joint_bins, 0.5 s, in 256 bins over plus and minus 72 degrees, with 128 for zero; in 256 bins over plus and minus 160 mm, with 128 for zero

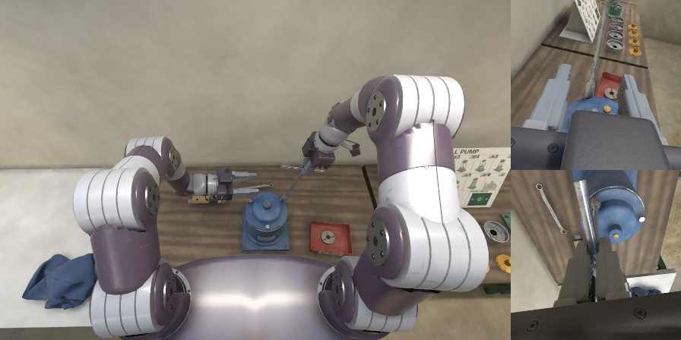R joints 4 11 45 87 22 40 -114, 432 -164 427, -1 24 -97, -100 -5 0, 9. L joints 5 47 62 59 -91 -80 11, 424 -1 350, 10 -98 -18, -100 -10 -1, 50. Torso joints 983. Base. Camera 14 -1 1066, 55 -1 -84, -1 -100 0

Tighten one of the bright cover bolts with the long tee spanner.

126 128 127 129 130 128 137 0 128 128 128 128 128 128 128 136 128 128 128 128
